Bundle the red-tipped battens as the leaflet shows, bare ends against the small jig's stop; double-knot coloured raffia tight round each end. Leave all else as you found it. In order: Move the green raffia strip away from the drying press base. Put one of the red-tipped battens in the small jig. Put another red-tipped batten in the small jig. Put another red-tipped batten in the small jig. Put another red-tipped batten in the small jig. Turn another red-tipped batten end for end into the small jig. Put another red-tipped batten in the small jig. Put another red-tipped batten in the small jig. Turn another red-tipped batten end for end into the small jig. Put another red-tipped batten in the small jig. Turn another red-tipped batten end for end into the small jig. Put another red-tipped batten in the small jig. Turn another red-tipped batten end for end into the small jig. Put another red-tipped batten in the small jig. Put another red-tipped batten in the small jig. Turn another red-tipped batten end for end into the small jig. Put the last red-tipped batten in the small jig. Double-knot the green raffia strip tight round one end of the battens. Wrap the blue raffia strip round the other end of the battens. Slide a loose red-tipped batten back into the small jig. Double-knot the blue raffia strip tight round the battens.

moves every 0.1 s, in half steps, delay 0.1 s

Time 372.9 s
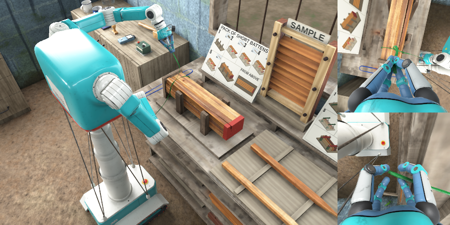C545 R445827555504600503599496487030t500479623i521500623m500522623r478500623e468764486 L488732602538587467501465407000t500505625i506500628m500494628r494500628e402700645

hold
hold
hold
hold
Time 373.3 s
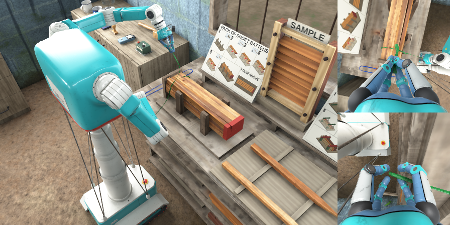C545 R445827555504600503599496487029t500479623i521500623m500521623r479500623e468764486 L488732602538587467501465407000t500505625i506500628m500494628r494500628e402700645

hold
hold
hold
hold
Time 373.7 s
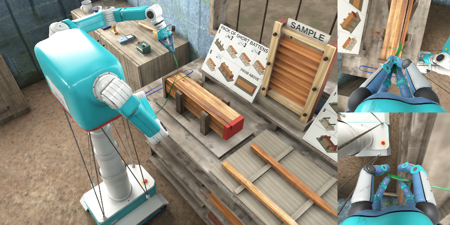C545 R445827555504600503599496487029t500479623i521500623m500521623r480500623e468764486 L488732602538587467501465407000t500505625i506500628m500494628r494500628e402700645

R483478480497500503500t500496500i504500500m500504500r496500500 L473514500495500491500
R471458461496498508500 L444528501489500485500
R477446455498492507500t500497500 L429532502486500483500
R496442455502486506500e533488460 L432532499486500483500
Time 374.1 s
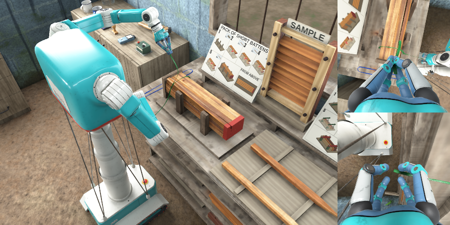C545 R442822551501600502599499488034t500476623i523500623m500523623r477500623e468765483 L483735602543583464499461408000t500505625i506500628m500494628r494500628e395705649

R515440455506480506500 L437534499486500483500
R524438459509478508500 L437534501486500483500
R526438462509476508500 L435534502486500483500
R526438462510476505500 L435534500484500484500
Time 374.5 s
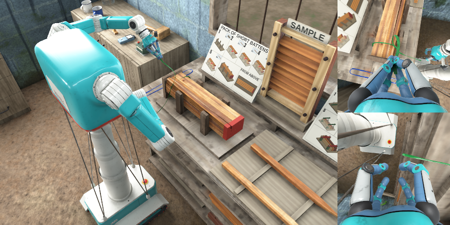C545 R444810542496600506600504501037t500475623i525500623m500525623r476500623e476761473 L469742602553573456494452413000t500505625i506500628m500494628r494500628e376716656

R528438462512478505500 L439540501486502482500
R529438466513482506500 L444544503486502482500
R532438481514494510500e538460454 L449552506483500480500
R535440499516508516500e531464459 L454556508483500478500
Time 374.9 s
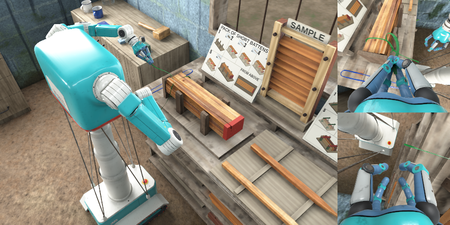C545 R449798535491599513598507517037t500475623i525500623m500525623r476500623e485754462 L457750603560562449487445418000t500505625i506500628m500494628r494500628e356726656

R538442513519518519500 L457560510483500480500
R537444517519522519500 L459562509483500480500
R537446517519522519500 L459560509483500478500
R537446517519522521500 L459560509484500478500
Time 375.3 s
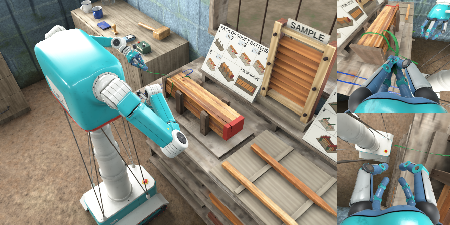C545 R457785535481595527598516511037t500475623i525500623m500525623r476500623e490747453 L448762604568545442478436426000t500505625i506500628m500494628r494500628e339737649

R539446517517522522500 L460560507485500480500
R539446517517520522500 L462556506485500480500
R538446519519520521500 L476534504491500486500
R537446517519520521500 L492510501
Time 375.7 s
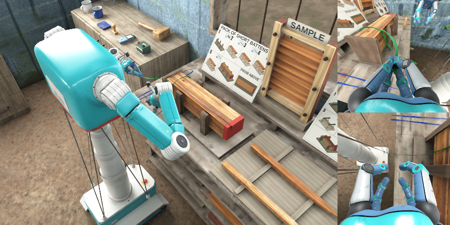C545 R466772540472585545594533497037t500475623i525500623m500525623r476500623e491743447 L438776606574523437467431436000t500505625i506500628m500494628r494500628e328750634

R537448517517520522500
R535450518517518520500
R522468510511512513500
R507488502
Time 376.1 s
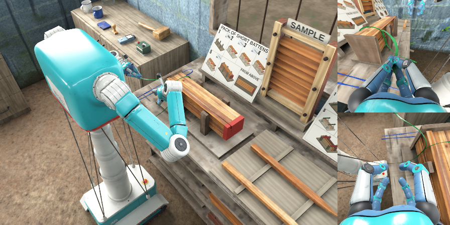C545 R474760544467573561587548489037t500475623i525500623m500525623r476500623e491741443 L437778607575521437465431436000t500505625i506500628m500494628r494500628e327752632

hold
hold
hold
R486506534493500517500
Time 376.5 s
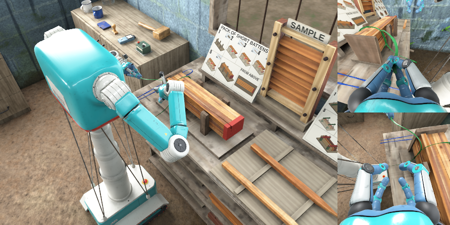C545 R475759545467571562586550488037t500475623i525500623m500525623r476500623e490741442 L437778607575521437465431436000t500505625i506500628m500494628r494500628e327752632

R476514569486500534500
R472516583484500541500
R471516581484502541500
R471516579483502539500
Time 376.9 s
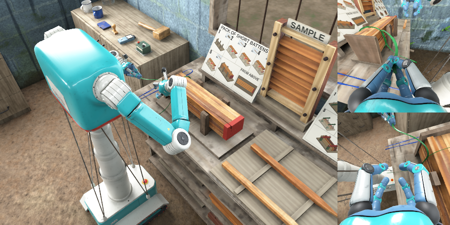C545 R472761554455568558576563485037t500475623i525500623m500525623r476500623e493746457 L437778607575521437466431436000t500505625i506500628m500494628r494500628e327752632

R472516576483502539500
R475514571486502536500
R479512557488500529500
R487506531493500517500
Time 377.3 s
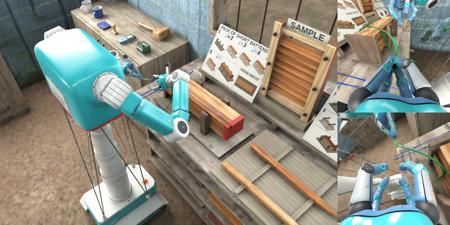C545 R465766574435557551551582474037t500475623i525500623m500525623r476500623e491750477 L437778607575521437466431436000t500505625i506500628m500494628r494500628e327752632

hold
hold
hold
R496500520503502501500
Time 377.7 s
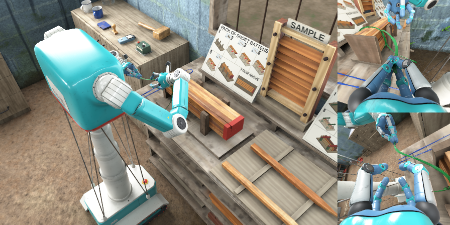C545 R464767578430553549545585472037t500475623i525500623m500525623r476500623e490751482 L437778607575521437466431436000t500505625i506500628m500494628r494500628e327752632

R490506541503502503500
R487510550503502503500
R491514549503502503500
R496522541503502503500
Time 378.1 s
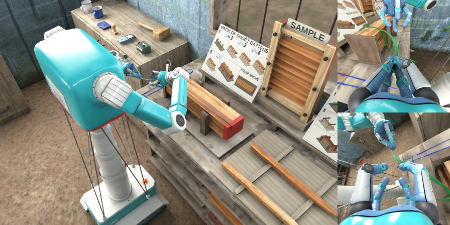C545 R462768585430551550543586473037t500475623i525500623m500525623r476500623e488751488 L437778607575521437466431436000t500505625i506500628m500494628r494500628e327752632

R502530533
R502520518
hold
R499498498
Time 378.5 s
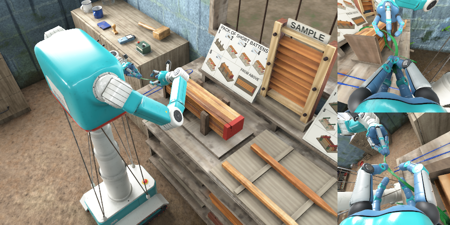C545 R462774592430549552541587473037t500475623i525500623m500525623r476500623e486752494 L437778607575521437466431436000t500505625i506500628m500494628r494500628e327752632

hold
R499500498
R500504500
R500508500
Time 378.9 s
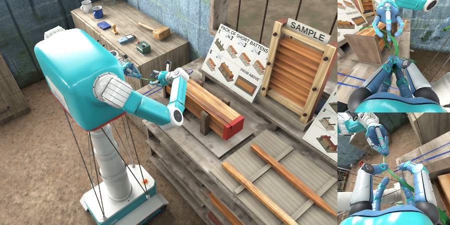C545 R462774592430549552541587473037t500475623i525500623m500525623r476500623e486752494 L437778607575521437465431436000t500505625i506500628m500494628r494500628e327752632

R500506500
hold
hold
hold
R497490499
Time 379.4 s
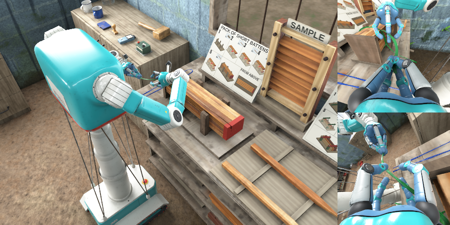C545 R463775592430549552541587473037t500475623i525500623m500525623r476500623e485752494 L437778607575521437466431436000t500505625i506500628m500494628r494500628e327752632

R497484499
hold
R499494498
hold
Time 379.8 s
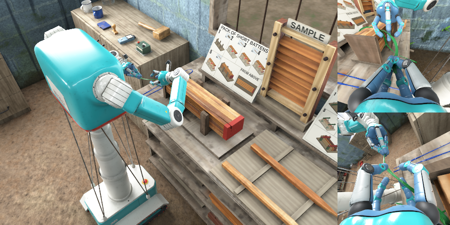C545 R462774592430549552541587473037t500475623i525500623m500525623r476500623e486752494 L437778607575521437465431436000t500505625i506500628m500494628r494500628e327752632

hold
Rt500504500i496500500m500496500r505500500
Rt500505500
Rt500505500i495500500m500495500r505500500
Rt500505500i495500500m500495500r506500500
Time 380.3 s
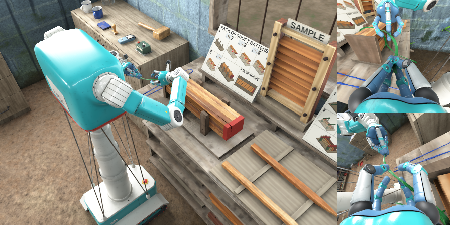C545 R462774592430549552541587473032t500478623i522500623m500523623r478500623e486752494 L437778607575521437465431436000t500505625i506500628m500494628r494500628e327752632

Rt500505500i495500500m500495500r506500500
Rt500505500i495500500m500495500r506500500
Rt500505500i495500500m500495500r506500500
Rt500505500i495500500m500495500r506500500
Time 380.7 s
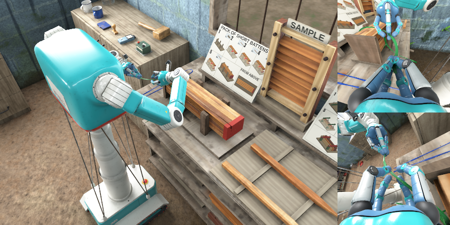C545 R462774592430549552541587473019t500485623i517500623m500517623r485500624e486752494 L437778607575521437465431436000t500505625i506500628m500494628r494500628e327752632

Rt500505500i495500500m500495500r506500499
Rt500505500i495500500m500495500r506500499
Rt500505500i495500500m500495500r506500500
Rt500505500i495500500m500495500r505500500
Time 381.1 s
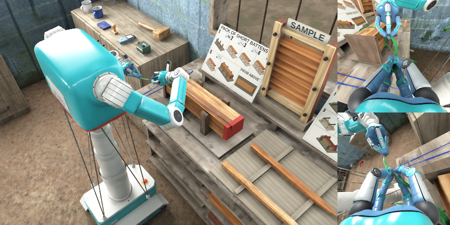C545 R462774592430549552541587473008t500491623i511500623m500512623r492500623e486752494 L437778607575521437465431436000t500505625i506500628m500494628r494500628e327752632

Rt500505500i494500500m500494500r506500501
Rt500506499i494500499m500494499r508500501
Rt500507499i492500501m500492500r509500500
Rt500507499i491500501m500491501
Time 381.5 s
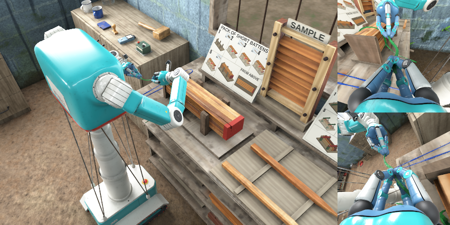C545 R462774592430549552541587473002t500493624i508500624m500508624r494500626e486752494 L437778607575521437466431436000t500505625i506500628m500494628r494500628e327752632

Rt500507499i491500500m500491500
Rt500508495i487500495m500488494r513500494
Rt500514492i478500489m500479489r522500489
Rt500520487i470500483m500470483r530500482
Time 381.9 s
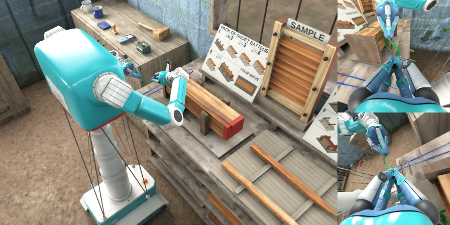C545 R462774592430549552541587473000t500494626i506500628m500507628r494500628e486752494 L437778607575521437465431436000t500505625i506500628m500494628r494500628e327752632

Ri470500482m500470482r531500481
Rm500470482
hold
hold
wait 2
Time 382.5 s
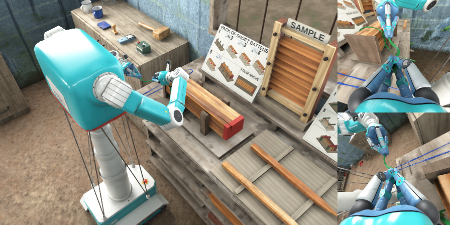C545 R462774592430549552541587473000t500494626i505500627m500506628r495500627e486752494 L437778607575521437465431436000t500505625i506500628m500494628r494500628e327752632

hold
Lt500485490i473500484m500527484r527500484
Lt500497495i489500493m500511493r511500493
Lt500511499i510500498m500491498r491500498
Lt500514499i518500498m500482498r482500498
Lt500517500i521500497m500479497r479500497
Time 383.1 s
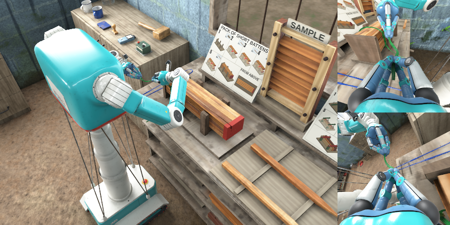C545 R462774592430549552541587473000t500494626i505500627m500506628r495500627e486752494 L437778607575521437465431436003t500509623i508500626m500492626r492500626e327752632

Lt500510500i512500497m500487497r488500497
Lt500504500i504500498m500496498r496500498
Li499500499m500501499r501500499
Lt500499500
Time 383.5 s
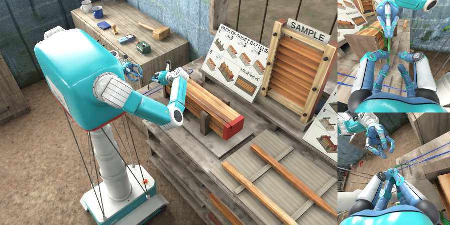C545 R462774592430549552541587473000t500494626i505500627m500506628r495500627e486752494 L437778607575521437465431436031t500522623i522500623m500478623r478500623e327752632

hold
hold
hold
hold
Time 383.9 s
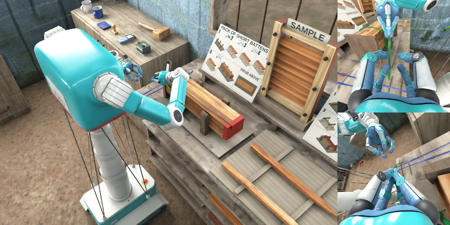C545 R462774592430549552541587473000t500494626i505500627m500506628r495500627e486752494 L437778607575521437465431436029t500521623i521500623m500479623r479500623e327752632

hold
hold
hold
hold
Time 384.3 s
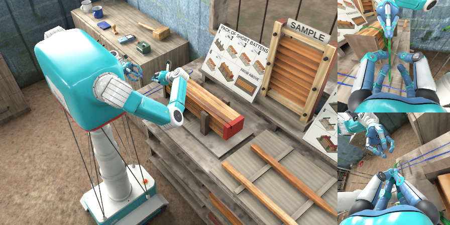C545 R462774592430549552541587473000t500494626i505500627m500506628r495500627e486752494 L437778607575521437465431436029t500521623i521500623m500479623r479500623e327752632

R504492494504504494500 L488496508t500501500i501500500m500499500r499500500
R513486489511508488500 L476492516501500502500
R520482483516510484500 L465494507505498509500
R525478479519512481500 L460500492511498515500
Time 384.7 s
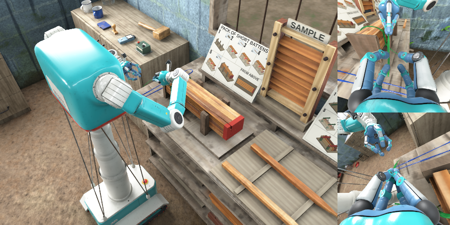C545 R464772591434550555544586475000t500494626i505500627m500506628r495500627e486752491 L435777609575521437466431436030t500522623i522500623m500479623r478500623e325751632

R528478476520514479500 L468508472517496520500
R531478478519516479500 L481514456521496525500
R535478478515520489500 L492516448521496527500
R540478481510524499500 L498516448519498525500
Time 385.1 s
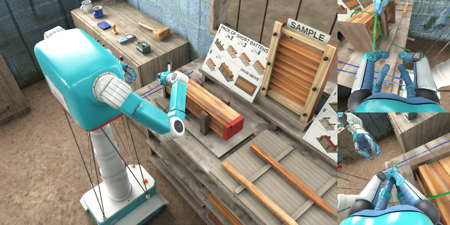C545 R471767586450550570556581482000t500494626i505500627m500506628r495500627e487753480 L428780602571543444480436426030t500522623i522500623m500478623r478500623e320742639

R541482485503526510500 L509516449519502525500
R540484487501526516500 L520520452521506527500
R538484488500526519500 L527522453521506527500
R538486488499526521500 L530522455521506527500
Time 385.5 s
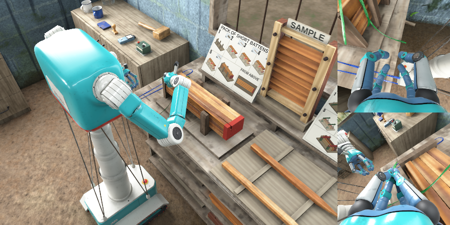C545 R481764583461545580545586474000t500494626i505500627m500506628r495500627e485755473 L430785591559563450489445417031t500522623i522500623m500478623r478500623e329742643

R539486490500526521500 L530522455521508527500
R537486490500526521500 L531522454523508524500
R533486491502524518500 L534524455521510525500
R527490491500520515500 L536524457518512524500e603510481
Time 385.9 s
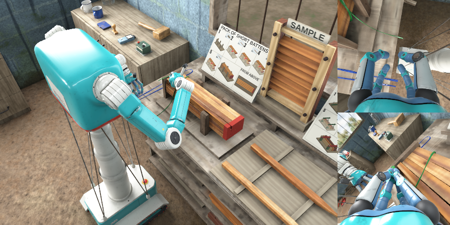C545 R488761581470540587528591468000t500494626i505500627m500506628r495500627e483756468 L436790583545579458493457410031t500522623i522500623m500478623r478500623e348750639

R515492495 L542524459516512522500e603502480
R504494499501502502500 L545526462512514519500
R499496498 L545526464511514520500
L543524465510514518500
